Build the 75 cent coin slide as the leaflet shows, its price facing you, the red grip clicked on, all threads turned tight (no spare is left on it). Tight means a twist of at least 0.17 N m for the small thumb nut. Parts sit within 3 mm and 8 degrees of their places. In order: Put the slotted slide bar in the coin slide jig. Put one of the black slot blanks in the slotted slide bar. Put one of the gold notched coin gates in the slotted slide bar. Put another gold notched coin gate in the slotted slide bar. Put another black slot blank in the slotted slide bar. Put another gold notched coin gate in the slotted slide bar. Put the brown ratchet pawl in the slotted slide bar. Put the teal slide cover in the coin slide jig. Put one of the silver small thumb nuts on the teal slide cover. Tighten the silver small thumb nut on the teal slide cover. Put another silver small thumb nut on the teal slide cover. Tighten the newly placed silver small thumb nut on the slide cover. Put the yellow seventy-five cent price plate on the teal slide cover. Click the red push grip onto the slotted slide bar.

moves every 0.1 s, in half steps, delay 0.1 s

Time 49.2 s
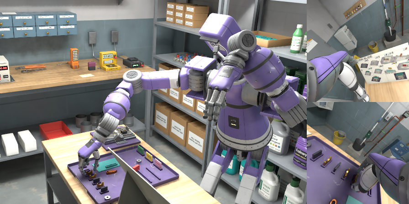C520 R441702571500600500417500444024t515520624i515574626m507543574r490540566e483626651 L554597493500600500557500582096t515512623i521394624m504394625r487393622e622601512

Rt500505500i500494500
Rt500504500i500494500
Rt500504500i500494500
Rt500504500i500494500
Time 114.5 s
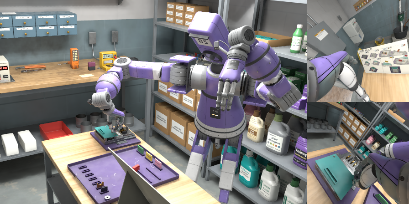C520 R461688646500600500562500578015t516532624i524560625m507562625r490543556e467619690 L564597515500600500539500592096t515512623i521394624m504394625r487393622e627601547

R502510499
R502518499
R502520499
R500512500
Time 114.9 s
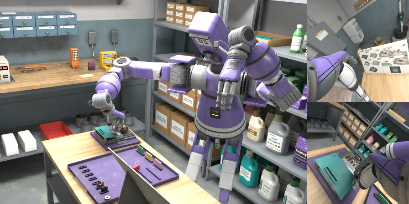C520 R461691646500600500562500578015t516531624i524560626m507562625r490543556e467619689 L564597515500600500539500592096t515512623i521394624m504394625r487393622e627601547

R503506501t501514496
R503504501500504500500t501515496
R502504499500524500500t501517495i498493498m499495498
R501504502499550498500t501518494
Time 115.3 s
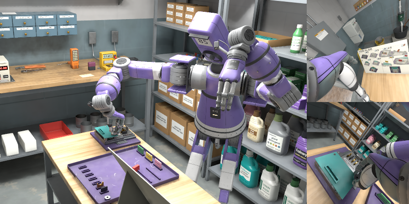C520 R461692646500600500564500576014t516531625i524559625m507561624r490543556e467619689 L564597515500600500539500592096t515512623i521394624m504394625r487393622e627601547

R501504502499578498500i498492497
R503504501500598500500t502517495e519510542 Le499500498
R503504501500610500500
R503504501499612498500e537516566 Le499500498
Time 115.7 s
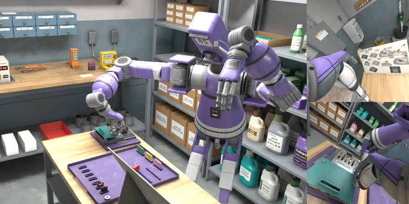C520 R461692646500600500596500529014t515531624i523559625m506560624r490543556e470621697 L564597515500600500539500592096t515512623i521394624m504394625r487393622e627601547

R503502501499614498500
R503504501498614501500
R503504501498612501500e563512577
R501502502499610498500
